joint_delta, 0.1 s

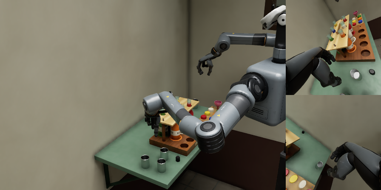R joints 70 74 -62 96 -100 57 -156, 613 -176 264, 0 0 -100, 96 29 0, 32, tips 17 23 123, 26 71 125, 6 71 124, -13 40 66. L joints -31 73 24 127 88 -58 -20, 428 394 168, -1 2 -100, -80 61 1, 56, tips 17 -11 124, 27 -83 125, 6 -83 125, -13 -40 66. Torso joints 707. Base. Camera -596 1237 960, 73 -55 -41, -62 -78 -5

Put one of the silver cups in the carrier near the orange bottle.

R500500500500499500500501t500500500i500500500m500500500r500500499 L436437552480570449318501t500500499i500500500m500500500r500500500 B500500500
